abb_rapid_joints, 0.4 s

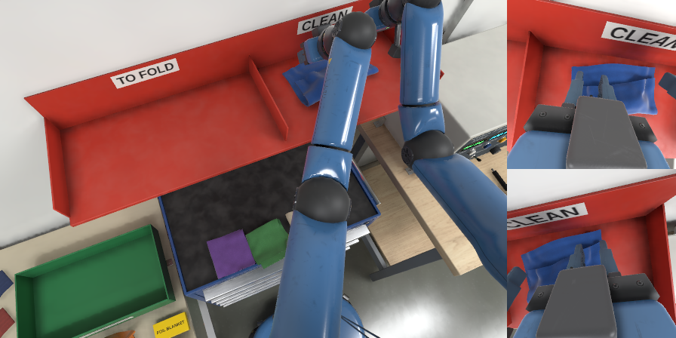R joints 12 61 74 7 -103 -8, 774 -338 419, 55 0 -84, -1 -100 0, 30. L joints -36 73 44 -20 -84 29, 754 -172 420, 63 -2 -78, -4 -100 -1, 30. Torso joints 844. Base. Camera 244 177 991, 42 -15 -90, -38 -93 -2
T_ROB_R: MoveAbsJ [12.1,61.1,74.4,6.7,-102.6,-8.2], vmax, fine, tool0;
T_ROB_R: g_MoveTo 30.0;
T_ROB_L: MoveAbsJ [-35.6,73.2,44.5,-20.5,-84.0,28.9], vmax, fine, tool0;
T_ROB_L: g_MoveTo 30.4;
Set_torso [844.4];
Set_base [0.0,0.0,0.0];

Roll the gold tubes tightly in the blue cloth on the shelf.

T_ROB_R: MoveAbsJ [11.5,60.9,70.0,6.7,-95.3,-8.3], vmax, fine, tool0;
T_ROB_R: g_MoveTo 39.5;
T_ROB_L: MoveAbsJ [-34.5,72.7,41.2,-21.9,-78.5,31.1], vmax, fine, tool0;
T_ROB_L: g_MoveTo 40.7;
Set_base [0.1,0.0,0.0];
